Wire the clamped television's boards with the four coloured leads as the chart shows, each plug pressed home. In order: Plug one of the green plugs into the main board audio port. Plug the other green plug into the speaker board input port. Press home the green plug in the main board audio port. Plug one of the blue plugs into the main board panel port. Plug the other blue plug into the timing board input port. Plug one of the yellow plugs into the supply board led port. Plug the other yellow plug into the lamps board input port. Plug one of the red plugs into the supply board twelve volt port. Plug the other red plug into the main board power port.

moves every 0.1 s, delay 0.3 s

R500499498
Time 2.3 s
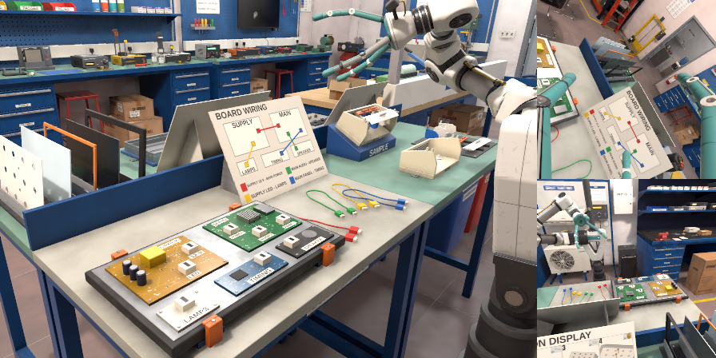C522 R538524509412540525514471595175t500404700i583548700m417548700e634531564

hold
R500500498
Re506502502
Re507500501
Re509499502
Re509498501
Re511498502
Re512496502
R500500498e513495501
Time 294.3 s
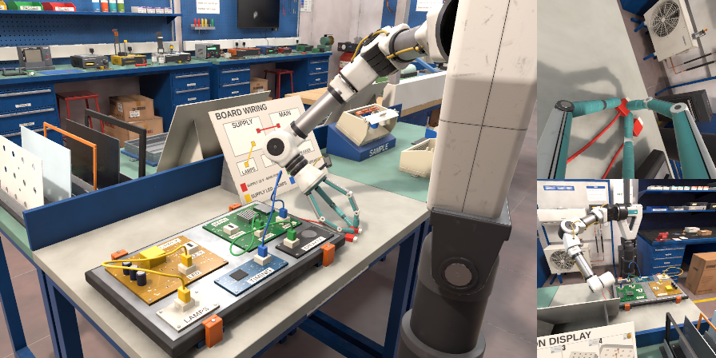C522 R560628490569564467492461408014t500482698i506504695m488510699e575520517

R500488498i500500499m504495499
Rt500505498i498499499m506495497
Rt500506498i497498499m507494497
Rt500507498i496498499m508493497
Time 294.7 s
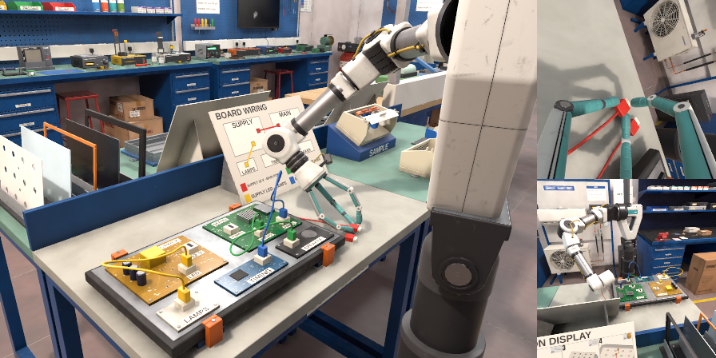C522 R560626490569564467492461408021t500481699i512507698m484508699e576519518

Rt500508498i495497498m509491496
Ri496498499
Ri499499500m508491497
R500498499501501500500t500506499i502501501m506491498
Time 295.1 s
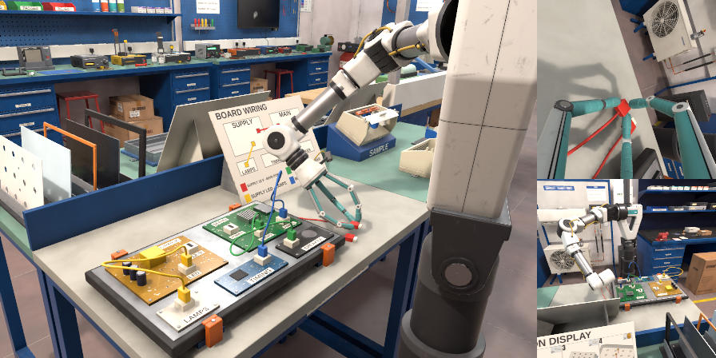C522 R560624490569564467492461408017t500482698i509505696m486509699e577518518

R500497499501504500500t500505499i503502501m505492498
R500495498501509500500t500504499i504502501m504493498
R499494497501515500500t500503500i504502502m503494499
R499494495501520500500
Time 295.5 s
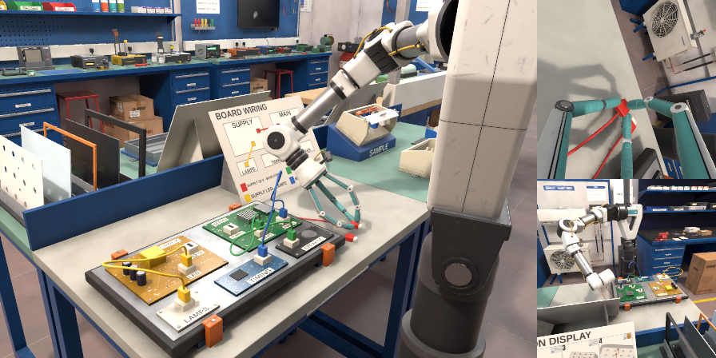C522 R560624490569564467491462408016t500482699i508504696m486509699e577518518

R498496494501523500500
R498497492500524500500m504495498
R498499492500525500500
R497499491501525500500t500503499i501501500m503496498
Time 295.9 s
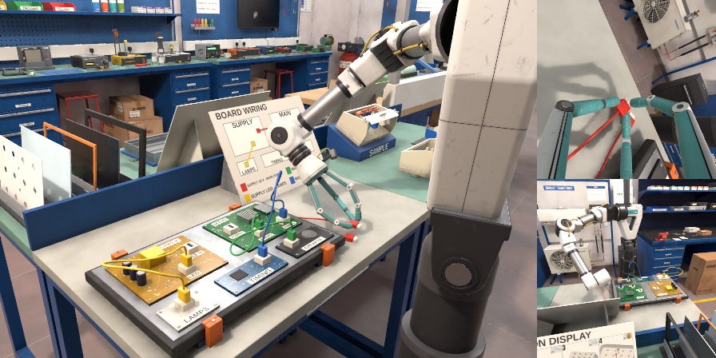C522 R559623489563565457476463410020t500481700i511506698m485508700e581517518

R498500491501525499500t500502499i502501500m502497499
R498500491501525499500i502502500m502498499
R498500492500523500500t500501499i502501500
R498501493500520500500t500504499i499499500m504496499
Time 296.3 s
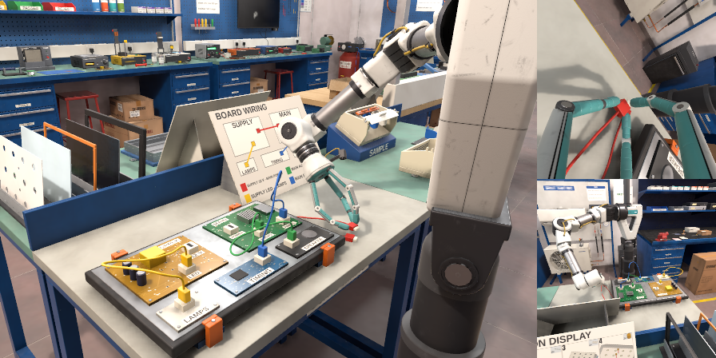C522 R558623485549565441452464420021t500481699i512507698m485508699e589517519

R499503494500514500500t500505499i497498499m505495498
R499504496500509500500t500508498i494497498m508494497
R500504497t500506498i496498499m507494497
R500503498t500504499i499500500m505494498
